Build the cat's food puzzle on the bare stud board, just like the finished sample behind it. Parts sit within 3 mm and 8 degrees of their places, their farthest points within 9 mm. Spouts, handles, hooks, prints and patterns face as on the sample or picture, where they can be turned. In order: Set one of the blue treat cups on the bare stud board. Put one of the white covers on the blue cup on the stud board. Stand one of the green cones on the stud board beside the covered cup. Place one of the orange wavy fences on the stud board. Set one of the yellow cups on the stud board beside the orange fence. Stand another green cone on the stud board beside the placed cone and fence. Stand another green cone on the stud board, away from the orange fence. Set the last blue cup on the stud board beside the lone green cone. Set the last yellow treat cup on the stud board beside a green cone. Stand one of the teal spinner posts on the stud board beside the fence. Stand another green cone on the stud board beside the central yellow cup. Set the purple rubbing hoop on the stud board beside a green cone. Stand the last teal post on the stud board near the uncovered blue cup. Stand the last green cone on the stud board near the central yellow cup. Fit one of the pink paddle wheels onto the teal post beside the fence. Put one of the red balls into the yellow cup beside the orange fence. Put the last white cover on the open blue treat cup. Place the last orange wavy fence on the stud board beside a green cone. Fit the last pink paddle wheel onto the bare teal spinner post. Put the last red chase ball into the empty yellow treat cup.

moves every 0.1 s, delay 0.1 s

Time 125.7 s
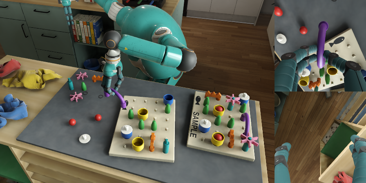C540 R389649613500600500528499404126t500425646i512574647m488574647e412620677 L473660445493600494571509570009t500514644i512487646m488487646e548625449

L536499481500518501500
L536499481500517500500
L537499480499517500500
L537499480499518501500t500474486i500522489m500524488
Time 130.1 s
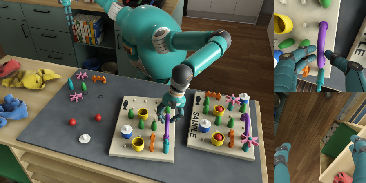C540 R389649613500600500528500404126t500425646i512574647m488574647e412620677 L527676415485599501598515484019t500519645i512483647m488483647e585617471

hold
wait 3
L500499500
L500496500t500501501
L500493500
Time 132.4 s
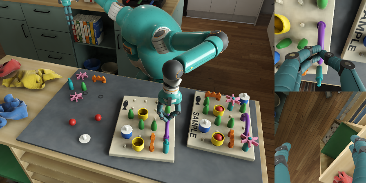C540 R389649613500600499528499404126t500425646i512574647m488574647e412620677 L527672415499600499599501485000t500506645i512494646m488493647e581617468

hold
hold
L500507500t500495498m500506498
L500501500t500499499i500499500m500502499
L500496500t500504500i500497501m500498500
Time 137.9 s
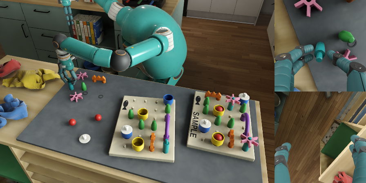C540 R389649613500600500528500404126t500425646i512574647m488574647e412620677 L408684495496600502582504443022t500520645i512481647m488480647e479637465

Lt500493498i500506498m500506498
L500501500t500484492i500511495m500512495
Lt500474486i500519491m500519491
Lt500474485i500520490m500521490
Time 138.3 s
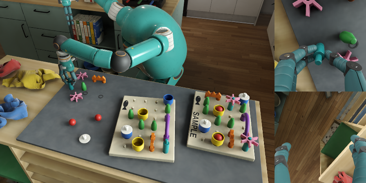C540 R389649613500600500528500404126t500425646i512574647m488574647e412620677 L408685495496600502582504443014t500516645i512485646m488484646e479637465

Lt500474486i500521491m500522490
Li500521491
L500499500
L500493500
L500485500
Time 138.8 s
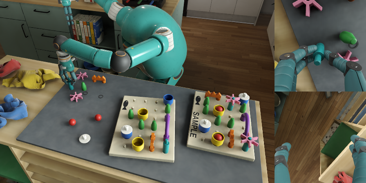C540 R389649613500600500528500404126t500425646i512574647m488574647e412620677 L408684495496600502582504443013t500515644i512485646m488484646e479637465

L502476499
L506470497e505483499
L517467493e515480492
L528469488
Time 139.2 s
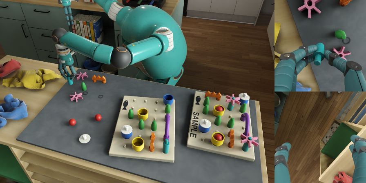C540 R388649613500600500528499404126t500425646i512574647m488574647e412620677 L411672493496600502582504443013t500515644i512485646m488484646e482630464

L538478483
L544488480
L547495479
L548499479
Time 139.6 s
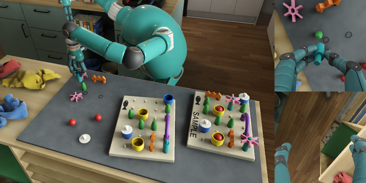C540 R389649613500600500528499404126t500425646i512574647m488574647e412620677 L427666486496600502582505443013t500515644i512485646m488484646e493628457

L548500479
L548500479
L547501480e553496489
L547501479501499500500
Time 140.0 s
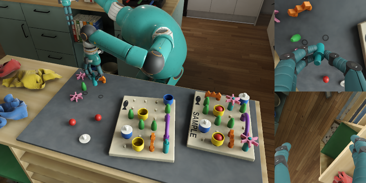C540 R389649613500600500528499404126t500425646i512574647m488574647e412620678 L447666477496600502582505443013t500515644i512485646m488484646e514628448

L547500479
L548500479
L548501479
L547501479
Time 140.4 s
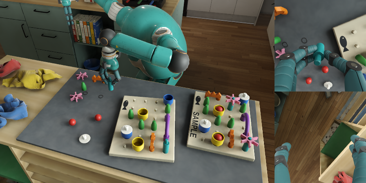C540 R389649613500600500528499404126t500425646i512574647m488574647e412620677 L471667467495600502583505444013t500515644i512485646m488484646e545625448

L548501479
L547500479
L547500479
L548501479
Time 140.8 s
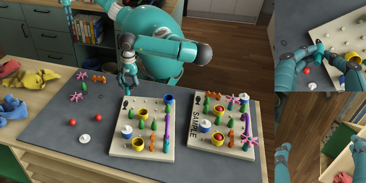C540 R389649613500600500528499404126t500425646i512574647m488574647e412620677 L491667457495600503583505444013t500515644i512485646m488484646e568621457

L548501479e543491531
L547501479e538493531
L543505481e532495529
L538509484499500500500m500523490e524496525
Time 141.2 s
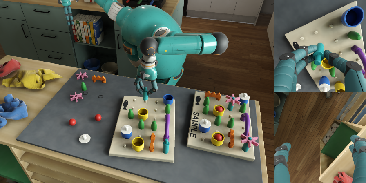C540 R389649613500600499528499404126t500425646i512574647m488574647e412620677 L511668449495600503583505444013t500515644i512485646m488484646e584617471

L526514489
L515516493
L507513497
L502508499
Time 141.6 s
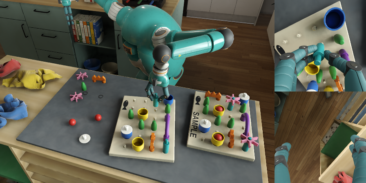C540 R389649613500600500528499404126t500425646i512574647m488574647e412620677 L519674445495600502583505444013t500515644i512485646m488484646e589617476

L500504500
hold
hold
hold
L500502499
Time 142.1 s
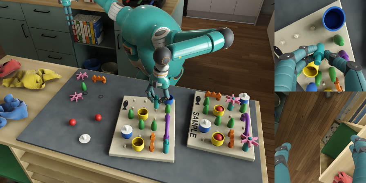C540 R389649613500600500528500404126t500425646i512574647m488574647e412620677 L519675445495600502583505444013t500515644i512485646m488484646e589617476

L499505497501500501500
L499507498
L500507499500500501500
L500509500
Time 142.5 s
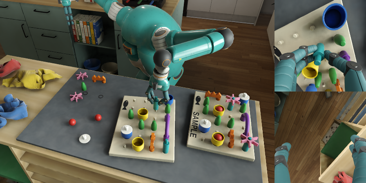C540 R389649613500600500528500404126t500425646i512574647m488574647e412620677 L518678444494600503583506444013t500515644i512485646m488484646e589617476

L500511500
L500513500
L501516500
L500514500
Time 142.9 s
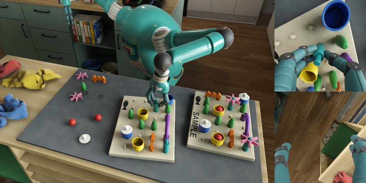C540 R389649613500600499528499404126t500425646i512574647m488574647e412620677 L519681444494600502583507444013t500514644i512485646m488484646e589616476

hold
hold
L500505500t500480491i500516494m500517494
L500500501t500493497i500506498m500506498
L500499500t500501500i500499500m500499500
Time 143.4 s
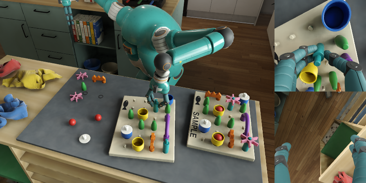C540 R389650613500600500528500404126t500425646i512574647m488574647e412620677 L519681444494600502583507444013t500515644i512485646m488484646e589616476

Lt500502500i500498500m500498500
Lt500502500i500497500m500497500
Lt500502500
Lt500502500i500498500m500498500
hold
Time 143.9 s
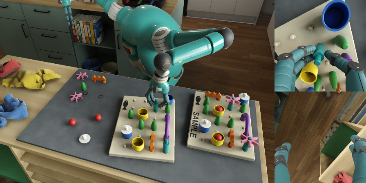C540 R389649613500600500528500404126t500425646i512574647m488574647e412620677 L519681444494600503583506444021t500519644i512481646m488480646e589616476

L500499500i500498500
L500492500t500502500i500498500m500499500
L500484500t500505501i500495500m500496500
L499474500t500505501e501503499
L497467501t500504501
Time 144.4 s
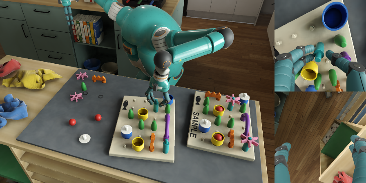C540 R389649613500600500528500404126t500425646i512574647m488574647e412620677 L519676444494600503583506444028t500522645i512478646m488478647e589617476

L487465506
L475468513
L462480519t500501500
L453494523
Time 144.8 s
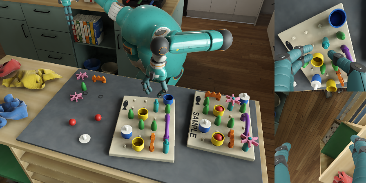C540 R389649613500600500528500404126t500425646i512574647m488574647e412620677 L513663447494600502583506444032t500525645i512476646m488476647e586617472

L450503525501500499500
L450506525
L450506525500500500500
L450506525
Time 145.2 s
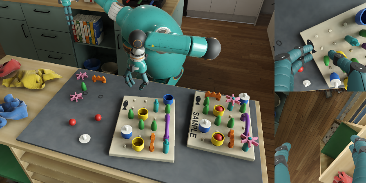C540 R389649613500600500528500404126t500425646i512574647m488574647e412620677 L490663459495600503583505444033t500525645i512476646m488476647e563622455

L450506525500500500500e442511478
L451506525
L450506525500500500500
L450507525
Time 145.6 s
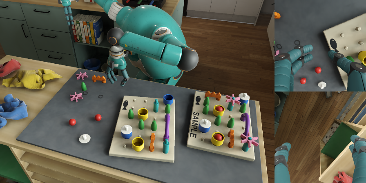C540 R389649613500600500528500404126t500425646i512574647m488574647e412620677 L469665470496600502583505444033t500525645i512476646m488476647e538626447

L451507525500500500500
L451506525
L451506525499500500500
L451506524e446502515
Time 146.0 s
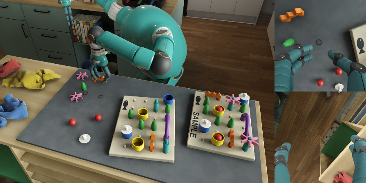C540 R389649613500600500528500404126t500425646i512574647m488574647e412620677 L447668481496600502583504444033t500525645i512476646m488476647e512630449

L454508523500500500500e452501517
L459511521500500500500
L470515516
L480518510
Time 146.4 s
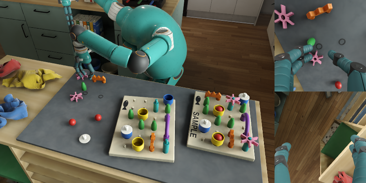C540 R389649613500600500528500404126t500425646i512574647m488574647e412620677 L429672491498600502583503444033t500525645i512476646m488476647e494632455

L490516504
L497512501
L500506501
hold
